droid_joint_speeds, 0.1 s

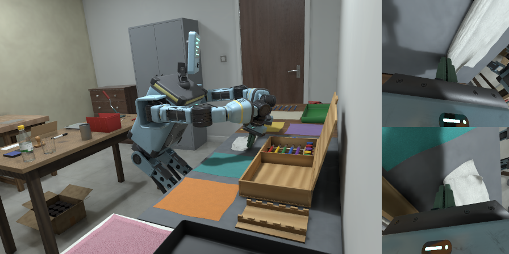R joints 126 19 -91 67 -77 101 -28, 578 -130 29, -30 -1 -95, -93 23 29, 2. L joints 128 13 -96 64 -72 98 -25, 575 83 29, -29 0 -96, -93 -25 28, 2. Torso joints 274. Base. Camera 928 -1428 495, -46 85 -25, 89 45 -9

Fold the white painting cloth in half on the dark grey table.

[-0.02, -0.03, -0.01, -0.09, -0.02, -0.01, -0.06, 0.96, -0.04, -0.06, -0.01, -0.13, 0.00, 0.03, -0.06, 0.95, 0.000, 0.000, 0.000, 0.00]
